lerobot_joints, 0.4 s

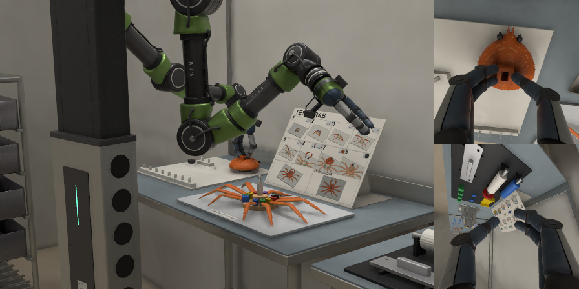R joints 62 -6 138 -40 -85 -90, 227 -642 1197, 34 -62 -70, 86 50 -3, 25, tips 0 -21 145, 12 20 147, -12 21 147. L joints 1 42 39 37 -87 77, 685 170 954, 2 4 -100, -13 -99 -4, 21, tips 0 17 144, 12 -22 146, -12 -22 146. Torso joints 787. Base. Camera -1056 -1441 1436, 69 70 -18, 71 -70 -2
{"right_j1.pos": 62.2, "right_j2.pos": -6.2, "right_j3.pos": 138.0, "right_j4.pos": -39.6, "right_j5.pos": -85.5, "right_j6.pos": -90.1, "right_grip.pos": 20, "right_thumb_x.pos": 0.0, "right_thumb_y.pos": -21.3, "right_thumb_z.pos": 145.5, "right_index_x.pos": 11.5, "right_index_y.pos": 20.4, "right_index_z.pos": 146.7, "right_middle_x.pos": -11.5, "right_middle_y.pos": 20.9, "right_middle_z.pos": 146.9, "left_j1.pos": 1.1, "left_j2.pos": 41.5, "left_j3.pos": 39.1, "left_j4.pos": 37.3, "left_j5.pos": -87.1, "left_j6.pos": 77.3, "left_grip.pos": 17, "left_thumb_x.pos": 0.0, "left_thumb_y.pos": 16.5, "left_thumb_z.pos": 144.4, "left_index_x.pos": 11.5, "left_index_y.pos": -21.7, "left_index_z.pos": 146.0, "left_middle_x.pos": -11.5, "left_middle_y.pos": -22.0, "left_middle_z.pos": 146.3, "t1.pos": 787.2, "forward.pos": 0.0, "left.pos": 0.0, "turn_left.pos": 0.0}

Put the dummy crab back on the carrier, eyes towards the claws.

{"right_j1.pos": 62.4, "right_j2.pos": -6.2, "right_j3.pos": 138.1, "right_j4.pos": -39.4, "right_j5.pos": -85.4, "right_j6.pos": -90.2, "right_grip.pos": 20, "right_thumb_x.pos": 0.0, "right_thumb_y.pos": -21.0, "right_thumb_z.pos": 144.8, "right_index_x.pos": 11.5, "right_index_y.pos": 20.9, "right_index_z.pos": 146.7, "right_middle_x.pos": -11.5, "right_middle_y.pos": 21.0, "right_middle_z.pos": 146.8, "left_j1.pos": -0.2, "left_j2.pos": 31.6, "left_j3.pos": 66.5, "left_j4.pos": 38.7, "left_j5.pos": -96.6, "left_j6.pos": 86.0, "left_grip.pos": 5, "left_thumb_x.pos": 0.0, "left_thumb_y.pos": -9.2, "left_thumb_z.pos": 131.2, "left_index_x.pos": 11.5, "left_index_y.pos": 1.1, "left_index_z.pos": 137.2, "left_middle_x.pos": -11.5, "left_middle_y.pos": 1.2, "left_middle_z.pos": 137.5, "t1.pos": 787.2, "forward.pos": -0.1, "left.pos": -0.2, "turn_left.pos": 0.0}
